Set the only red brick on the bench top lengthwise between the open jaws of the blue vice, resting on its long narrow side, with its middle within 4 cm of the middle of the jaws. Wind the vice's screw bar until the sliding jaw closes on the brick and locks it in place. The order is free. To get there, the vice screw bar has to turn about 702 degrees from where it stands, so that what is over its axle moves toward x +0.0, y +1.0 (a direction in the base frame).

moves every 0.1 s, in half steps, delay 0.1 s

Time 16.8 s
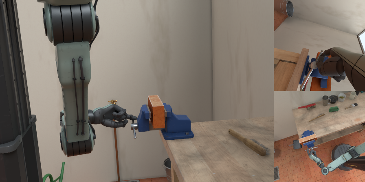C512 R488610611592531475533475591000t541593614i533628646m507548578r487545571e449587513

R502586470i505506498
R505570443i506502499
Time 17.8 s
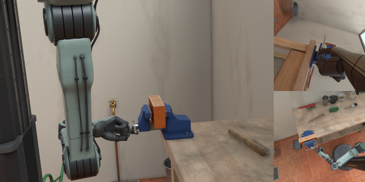C512 R491615586592532476532478592000t541593614i549637642m507548578r487545571e456595488

R498428557i489493504
R498456578i490499501
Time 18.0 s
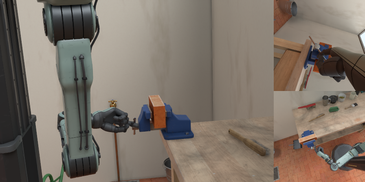C512 R490605590592532475532479592000t541593614i544623648m507548578r487545571e455595491

R498486588i492503500
R499518587i494507498
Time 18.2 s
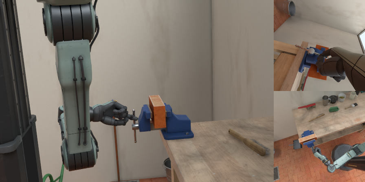C512 R490601598592531475532478592000t541593614i538616650m507548578r487545571e453593499

R500546577i496511497
R502572552i499514496
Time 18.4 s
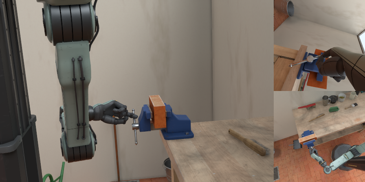C512 R489603605592531475533477592000t541593614i533614650m507548578r487545571e451590507

R503586527i502514496
R507592492i503511497
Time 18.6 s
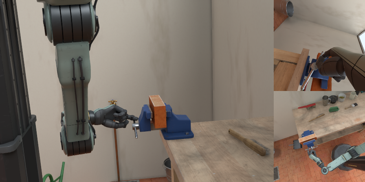C512 R489611611592531475533475591000t541593614i527623648m507548578r487545571e450587513

R506588463497498503500i505509497
R506566436i506506498
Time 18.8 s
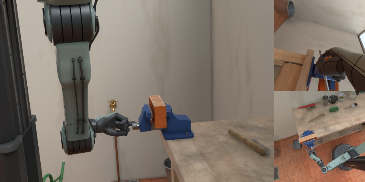C512 R490618611592531475533475591000t541593614i527632645m507548578r487545571e450586515

R506542417i508501500
R507510410i507497501
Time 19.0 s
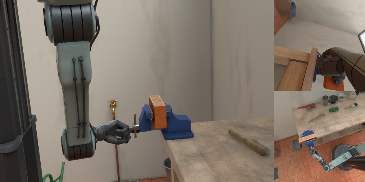C512 R491626603592531476532475591000t541593614i531644640m507548578r487545571e451589509

R508480409i505489505
R506448423i504485507
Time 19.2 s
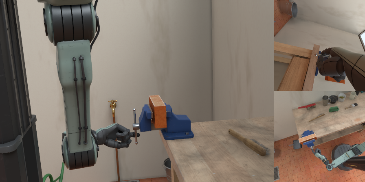C512 R492626594592532476532476592000t541593614i539648637m507548578r487545571e453592500

R505426443
R502412473i497485507
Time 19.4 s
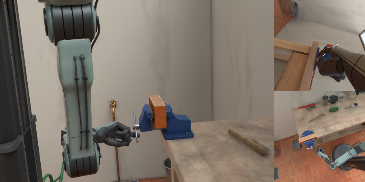C512 R492622589592532476532477592000t541593614i545644639m507548578r487545571e455595491

R502408504i492491505
R500418540i489491504
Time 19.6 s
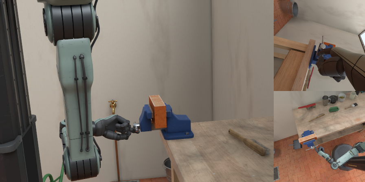C512 R492611586592532476531479593000t541593614i548631644m507548578r487545571e456595488

R499436565i489496502
R498464581i490500500
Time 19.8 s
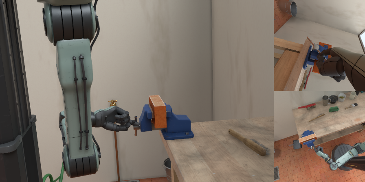C512 R492604591592532476532479592000t541593614i542622648m507548578r487545571e455595491

R498492588i493503499
R500514577i495507499
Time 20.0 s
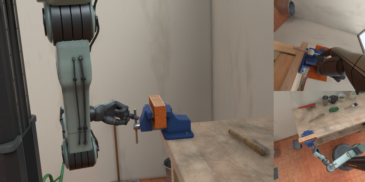C512 R491601600592531476532478592000t541593614i536616649m507548578r487545571e453592500

R501530559i498509498
R501536541i501511497
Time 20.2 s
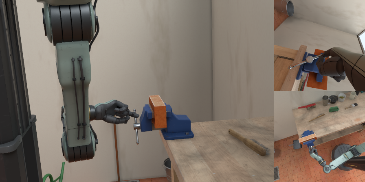C512 R491603607592531475532477592000t541593614i531618649m507548578r487545571e451590507

R499534526i503512496
R500536518
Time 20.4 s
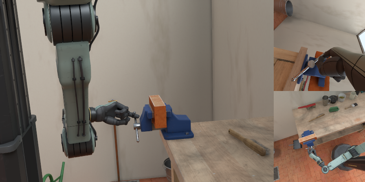C512 R491606610592531476533475591000t541593614i526615649m507548578r487545571e451588512

R503534518i509521494
R503528518i513522493
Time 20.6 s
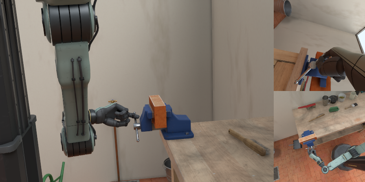C512 R491608610592531476533473591000t541593614i523617649m507548578r487545571e450587513

Ri516523492
Ri518522492
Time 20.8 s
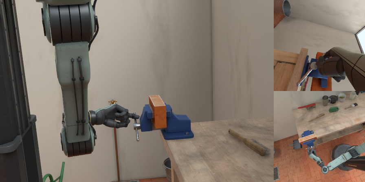C512 R491609610592531477532472590000t541593614i522619648m507548578r487545571e450587513

Ri520523492
R502514515i522523492
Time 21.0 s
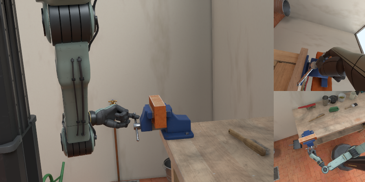C512 R491609610592531477532471590000t541593614i523620648m507548578r487545571e450587513

R502494507i523523491
R502474494i524520490
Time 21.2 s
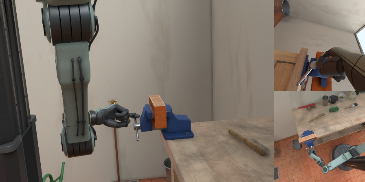C512 R491608610592532477533471590000t541593614i527628647m507548578r487545571e451587512

R499468480i521517490
R489472470i517512491
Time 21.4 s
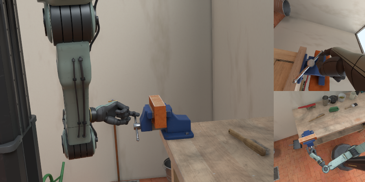C512 R492604608592532476533473590000t541593614i540638643m507548578r487545571e451589510

R471480472i512507493
R453490481i509504495
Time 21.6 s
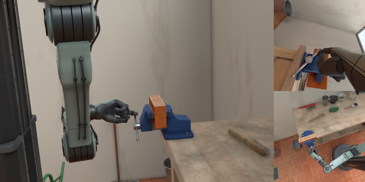C512 R490601605592532476533475591000t541593614i550646637m507548578r487545571e452590507

R433490489i505502497
R416486493i490491507
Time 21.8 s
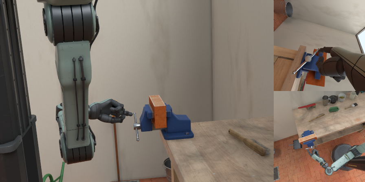C512 R484600603592532476532476592000t541593614i556649634m507548578r487545571e450590506

R410482493i485487509
R416482493
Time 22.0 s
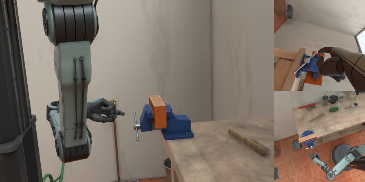C512 R475599602592531476532476592000t541593614i549643638m507548578r487545571e447589507

R433486495i491491505
R454492495
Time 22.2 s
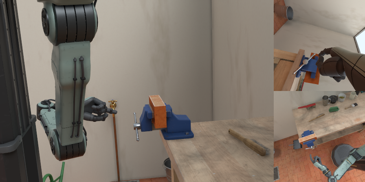C512 R466597602592531476532476592000t541593614i542636642m507548577r487545571e443588509

R477496499
hold
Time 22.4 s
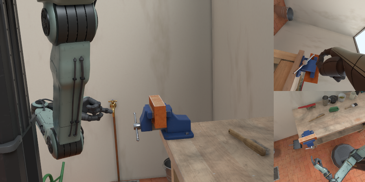C512 R462596601592531476532476592000t541593614i537632645m507548577r487545571e441587510

hold
hold
hold
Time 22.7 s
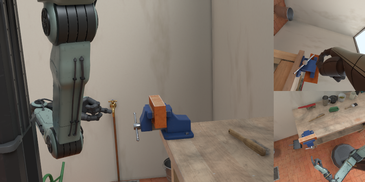C512 R462596601592531476532476592000t541593614i537631645m507548577r487545571e440587510

Rt500493509i499499501m500499505r500500501
Rt496467528i495498502m500501527r500496516
Rt489434536i492494503m499531561r499511553
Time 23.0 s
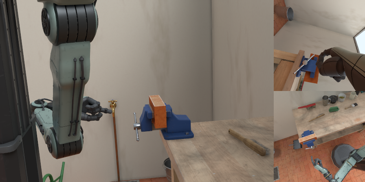C512 R462596601592531476532476592000t541591616i537631645m507548579r487545571e440587510

Rt481411523i492494503m499569563r497556571
Rt484437508m499565539r498575553
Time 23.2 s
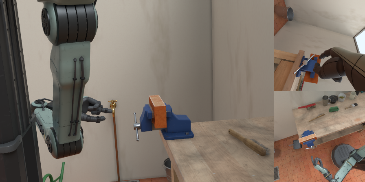C512 R462596601592531476532476592000t539573634i534630647m507546597r487541582e440587510

Rt489459496m499539509r499562519
Rt495482496m500520499r499532500
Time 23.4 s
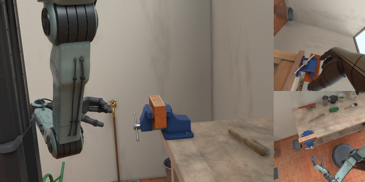C512 R462596601592531476532476592077t527514652i528626649m506595648r485576640e440587510

Rm500512499r500515498
hold
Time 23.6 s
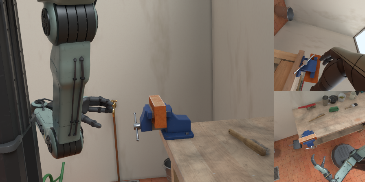C512 R462596601592531476532476592112t520490648i527625649m505618650r484619647e440587510

hold
hold
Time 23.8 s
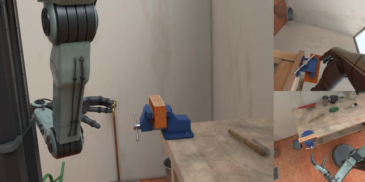C512 R462596601592531476532476592115t519487648i527625649m505625650r484626646e440587510

hold
hold
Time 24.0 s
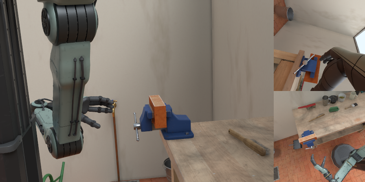C512 R462596601592531476532476592115t519487647i527625649m505626650r484627646e440587510

hold
hold
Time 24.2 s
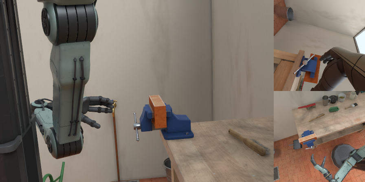C512 R462596601592531476532476592115t519487647i527625649m505626650r484627646e440587510

hold
hold
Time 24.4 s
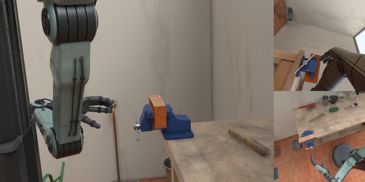C512 R462596601592531476532476592115t519487647i527625649m505626650r484627646e440587510

hold
hold
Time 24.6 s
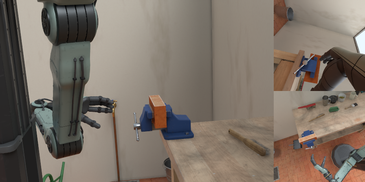C512 R462596601592531476532476592115t519487647i527625649m505626650r484627646e440587510

done
